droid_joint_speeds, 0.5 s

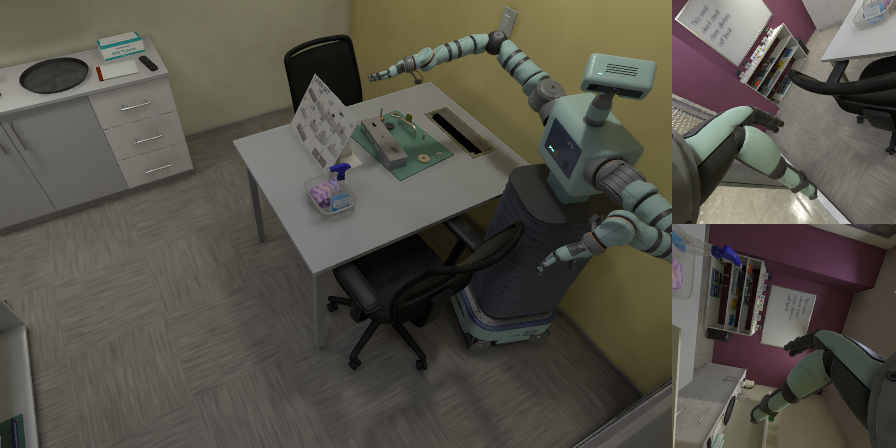R joints 95 92 -99 84 33 -6 22, 639 -500 449, 73 -47 -49, 65 70 30, 81, tips 13 -10 103, 18 89 104, 3 90 105. L joints -40 82 62 125 113 -86 45, 325 455 388, 0 0 -100, -100 0 0, 81, tips 13 10 103, 18 -89 104, 3 -89 105. Torso joints 296. Base. Camera 1089 1104 1440, -12 -65 -75, -99 16 2

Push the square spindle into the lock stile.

[-0.28, 0.07, 0.43, -0.38, 1.23, -1.48, 1.14, 0.00, 0.000, 0.000, 0.000, 0.000, 0.000, 0.000, 0.000, 0.000, 0.000, 0.00, -0.01, 0.01, 0.01, 0.00, 0.00, 0.00, 0.00, 0.000, 0.000, 0.000, 0.000, 0.000, 0.000, 0.000, 0.000, 0.000, 0.001, 0.000, 0.000, 0.000]
